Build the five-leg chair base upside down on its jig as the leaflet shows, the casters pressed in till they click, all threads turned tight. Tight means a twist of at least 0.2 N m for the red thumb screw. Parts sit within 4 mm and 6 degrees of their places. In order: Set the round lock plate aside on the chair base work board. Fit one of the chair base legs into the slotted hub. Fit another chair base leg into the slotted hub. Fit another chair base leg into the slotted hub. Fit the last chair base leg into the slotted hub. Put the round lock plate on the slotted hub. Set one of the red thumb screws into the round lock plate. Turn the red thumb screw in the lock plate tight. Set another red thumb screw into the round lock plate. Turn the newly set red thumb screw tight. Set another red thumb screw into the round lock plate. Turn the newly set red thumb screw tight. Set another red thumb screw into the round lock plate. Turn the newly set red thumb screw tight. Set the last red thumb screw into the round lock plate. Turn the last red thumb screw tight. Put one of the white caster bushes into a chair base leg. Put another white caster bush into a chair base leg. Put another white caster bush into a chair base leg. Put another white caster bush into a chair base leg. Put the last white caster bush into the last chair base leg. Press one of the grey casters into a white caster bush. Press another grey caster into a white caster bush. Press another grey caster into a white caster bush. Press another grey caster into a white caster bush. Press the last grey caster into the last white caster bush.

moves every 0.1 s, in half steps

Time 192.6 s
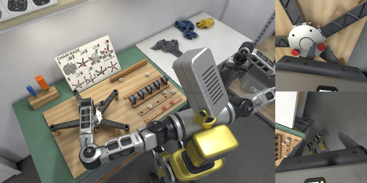C554 R645720435500600500595500470110e696692391 L434755372500600500554500416032e451690302

L500500500500382500500
L500500500500382500500
L500500500500384500500
L500500500500384500500
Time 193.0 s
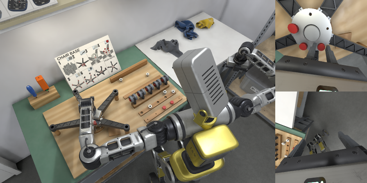C554 R645720435500600500595500470110e696692391 L434755372500600500599500489032e451691303

L500500500500382498500
L500500500500382498500
L500500500500384500500
L500500500500384500500
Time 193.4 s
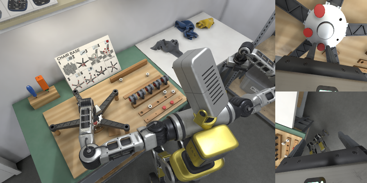C554 R645720435500600500595500470110e696692391 L434755372500600500571500571032e451691303

L500500500500382500500e498506498
L500500500500382500500
L500500500500388500500
L500502500500414500500
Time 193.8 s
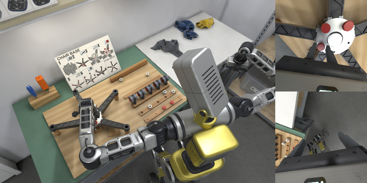C554 R645720435500600500595500470110e696692391 L434755372500600500493500600032e451691303

L500500500500442500468
L500500500500470500500
hold
hold
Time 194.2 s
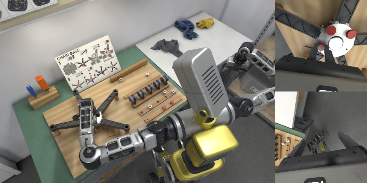C554 R645720435500600500595500470110e696692391 L434755372500600500474500597024e451691303

L500498502500506500500
L500498502500530500500
L500498502500560500500
L500500502500588500500
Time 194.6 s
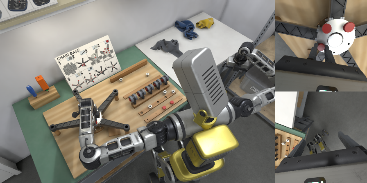C554 R645720435500600500595500470110e696692391 L434755372500600500506500600024e451691303

L500500502500608500500
L500500500500616500500
L500500500500618500500
L500500500500618500500
